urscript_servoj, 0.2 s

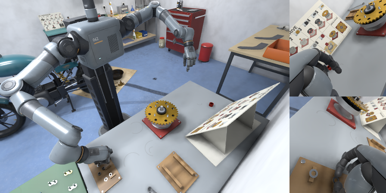R joints 6 74 -23 94 106 -54 -65, 480 -411 13, 0 -1 -100, 48 87 0, 2, tips 17 32 107, 25 57 109, 6 44 66, -13 41 59. L joints 35 103 -47 119 109 -36 -20, 516 348 184, 0 0 -100, -76 65 0, 36, tips 17 -10 124, 27 -82 125, 6 -44 75, -13 -40 67. Torso joints 733. Base. Camera 851 -485 668, -51 56 -66, 77 63 -6
servoj([0.1025, 1.2903, -0.3971, 1.6359, 1.8565, -0.9392, -1.1280]) # right
rq_move(250) # right
set_thumb([0.017, 0.032, 0.107]) # right
set_index([0.025, 0.057, 0.109]) # right
set_middle([0.006, 0.044, 0.066]) # right
set_ring([-0.013, 0.041, 0.059]) # right
servoj([0.6072, 1.7965, -0.8220, 2.0684, 1.8977, -0.6368, -0.3417]) # left
rq_move(160) # left
set_thumb([0.017, -0.010, 0.124]) # left
set_index([0.027, -0.082, 0.125]) # left
set_middle([0.006, -0.044, 0.075]) # left
set_ring([-0.013, -0.040, 0.067]) # left
set_torso([0.733])
set_base([0.000, 0.000, 0.0000])

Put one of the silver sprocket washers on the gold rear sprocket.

servoj([0.1033, 1.2887, -0.3987, 1.6345, 1.8550, -0.9391, -1.1282]) # right
rq_move(255) # right
set_thumb([0.018, 0.036, 0.105]) # right
set_index([0.024, 0.054, 0.107]) # right
set_middle([0.006, 0.045, 0.065]) # right
servoj([0.6079, 1.7955, -0.8219, 2.0681, 1.8965, -0.6379, -0.3404]) # left
rq_move(161) # left
set_thumb([0.016, -0.010, 0.124]) # left
set_index([0.026, -0.082, 0.125]) # left
set_base([0.000, 0.000, 0.0005])
